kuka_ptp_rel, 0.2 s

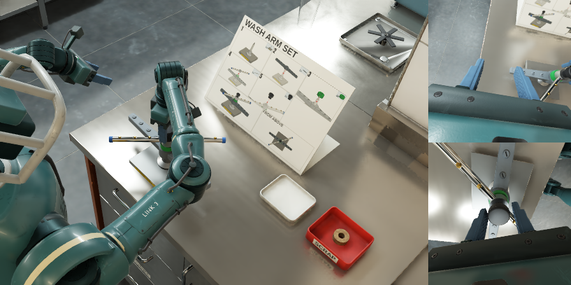R joints 85 -5 -81 55 82 -94 -52, 521 72 150, -1 2 -100, -93 -37 0, 44. L joints 32 69 -22 132 -130 77 46, 474 301 225, 73 -4 -69, -5 -100 0, 56. Torso joints 484. Base. Camera -105 -645 1202, 50 43 -75, 72 -69 7

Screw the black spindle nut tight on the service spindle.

R: PTP_REL {A1 0.95, A2 0.19, A3 -1.55, A4 0.40, A5 1.40, A6 0.81, A7 -23.48}
L: PTP_REL {A1 0.12, A2 0.02, A3 0.05, A4 0.02, A5 0.13, A6 0.10, A7 -0.02}
